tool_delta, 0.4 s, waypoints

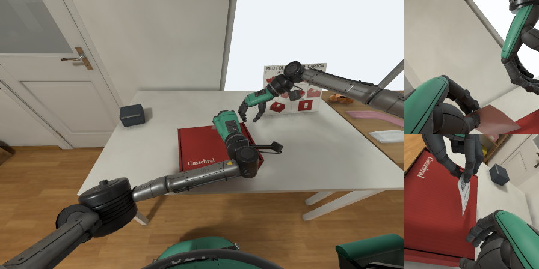R 212 383 455, 5 100 -1, -98 5 17, 26, tips 15 26 125, 21 67 125, 4 67 126, -13 68 121, -27 70 110. L 86 350 389, -13 71 70, 15 71 -69, 0, tips 15 -41 124, 24 -50 125, 6 -54 125, -10 -43 56, -22 -41 51. Base. Head -9 43. Camera 1352, 1 73 69, 100 -1 0

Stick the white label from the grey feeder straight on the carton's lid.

R500500500500500500499i500499500m500500500l500500500 L497510514501493483500t501491497i498506498m500503499r500501501l501501501 B500500500
